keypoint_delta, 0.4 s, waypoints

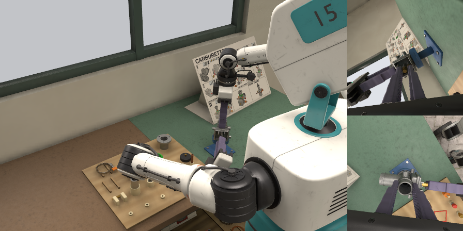R 189 772 1125, 0 100 0, -16 0 -99, 34. L 178 814 1052, 16 -1 99, -33 94 6, 15. Base. Camera 914, 0 55 83, 100 -1 0

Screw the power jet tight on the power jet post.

R500499500494500466505500534 L501500499519501497479500504 B500500500
